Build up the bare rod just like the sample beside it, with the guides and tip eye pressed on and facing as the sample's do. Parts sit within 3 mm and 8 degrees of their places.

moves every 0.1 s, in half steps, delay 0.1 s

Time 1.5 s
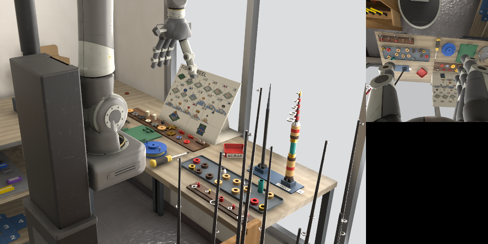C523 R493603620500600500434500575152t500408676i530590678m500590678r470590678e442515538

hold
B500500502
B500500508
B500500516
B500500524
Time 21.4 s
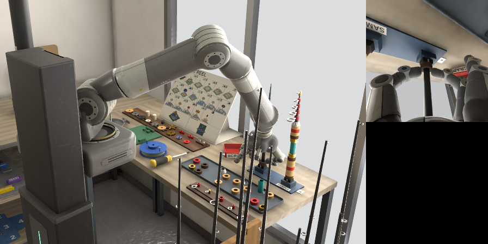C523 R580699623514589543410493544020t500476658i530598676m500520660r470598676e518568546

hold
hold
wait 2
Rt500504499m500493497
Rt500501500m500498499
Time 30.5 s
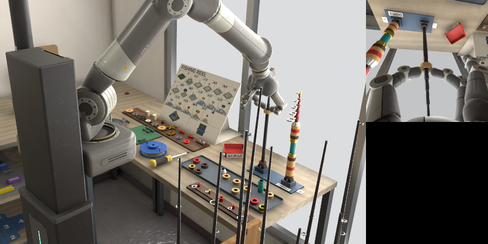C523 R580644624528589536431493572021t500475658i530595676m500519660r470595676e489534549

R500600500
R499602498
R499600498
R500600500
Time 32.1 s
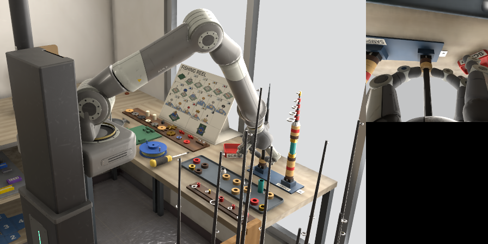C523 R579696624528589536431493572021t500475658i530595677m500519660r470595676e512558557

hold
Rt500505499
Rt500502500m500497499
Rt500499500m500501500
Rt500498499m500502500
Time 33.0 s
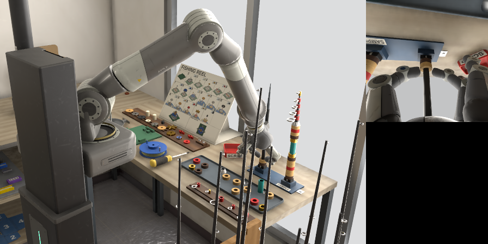C523 R579696623528589536431493572025t500473657i530595676m500521660r470595676e512558557

Ri500516489r500519487
Ri500513490r500513490
Ri500511491
Rr500505496
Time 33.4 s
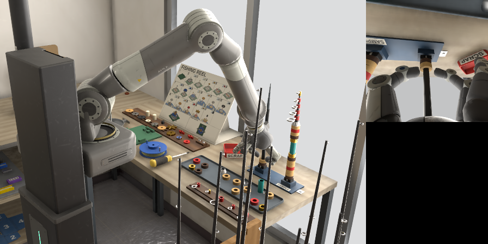C523 R579696623528589536431493572031t500472657i530617663m500526660r470619661e512558557

Rr500503498
R488496487
R471490471i500501499
R454484450
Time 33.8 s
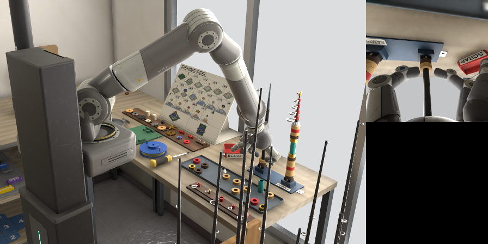C523 R579696623528589536430493572031t500472657i530624658m500526660r470624657e512558556

R441482435500498500500
R437488426500496500500
R439496419500494500500
R439502415501492502500
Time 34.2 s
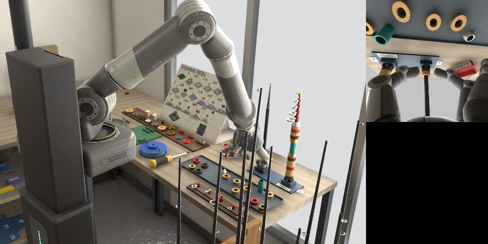C523 R567692609528589536430494571031t500472657i530624657m500526660r470624657e506550547

R440506412501492502500
R444514417501494502500
R450524425501494502500
R467534451
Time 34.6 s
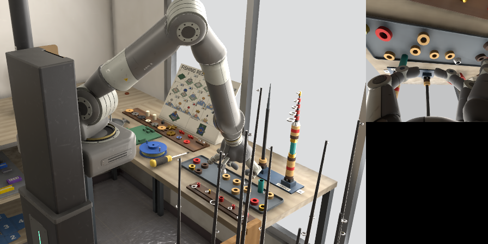C523 R553694591526589537426494567031t500472657i530624657m500526660r470624657e500547529

R484540476500498500500
R495530493
hold
hold
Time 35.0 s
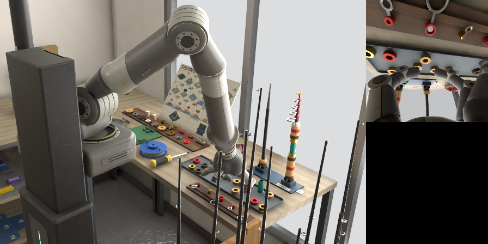C523 R548701584525589538425493565031t500472657i530624657m500526660r470624657e502552523

hold
R501512502
R501526502
R500530500
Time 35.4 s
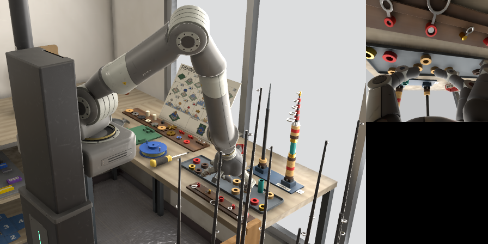C523 R548702584525589538425493565031t500472657i530624657m500526660r470624657e503552524

R502526499
R500514500
hold
hold
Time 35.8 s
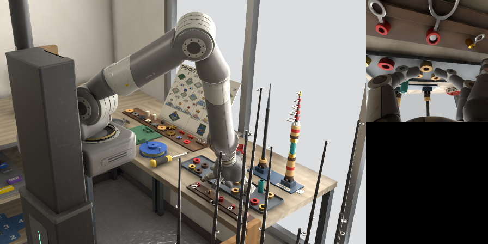C523 R549707584525589538425493565031t500472657i530624657m500526660r470624657e506556525

hold
Rt500505500m500495500
hold
Rm500495500
Rt500503500m500495500
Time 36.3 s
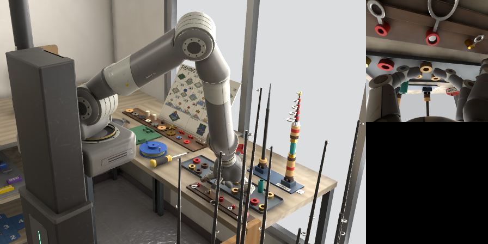C523 R548707584525589538425493565026t500474658i530624657m500523660r470624657e506556525

Rt500502500m500495500
Rt500498500m500498499
Rt500500499i500497503m500497498r500497502
Rt500502498i500493506m500494496r500493506
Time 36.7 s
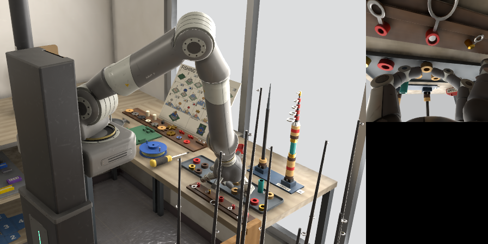C523 R548707584525589538425493565021t500476658i530624657m500520661r470624657e506556525

R500490500t500504498i500493506r500493506
R500472500t500506497i500492506m500493497r500492506
R501452502t500506498i500492506r500492506
R503436503i500492506r500492506
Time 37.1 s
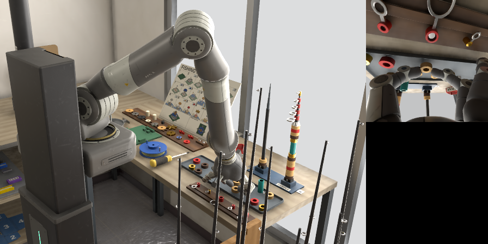C523 R548705584525589538425493566021t500475658i530618663m500519660r470617663e504554525

R507422508i500492505r500492505
R511412517i500492505r500492505
R514408524i500492505r500492505
R519406531i500492505r500492505e451462496
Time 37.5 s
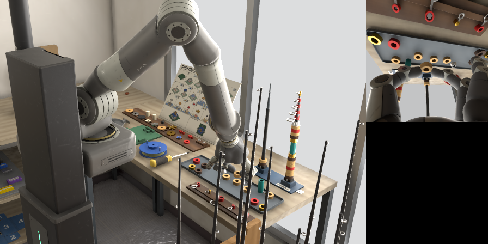C523 R550690585526589538425494566020t500476658i530609669m500520660r470609669e494544522

R523406534i500492504r500492504e456464503
R521406537r500495502e458468504
R523406536e464472506
R523406536t500505497i500496502r500497501e465476510
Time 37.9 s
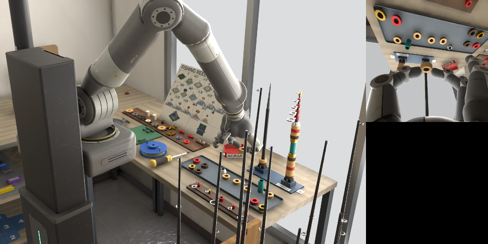C523 R554667593525589538425494566020t500476658i530598675m500520660r470598675e483535523

R523406536e468478511
R523406536e473480513
R523406534e476480516
R523408534e480484519
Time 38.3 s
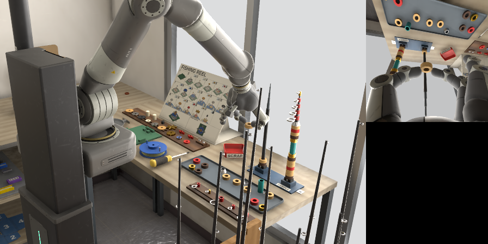C523 R559649600525589538425494566020t500476658i530595676m500520660r470596676e476530526

R523406536e482486520
R521406537e487488521
R527412539e498494522
R535424542e514502524
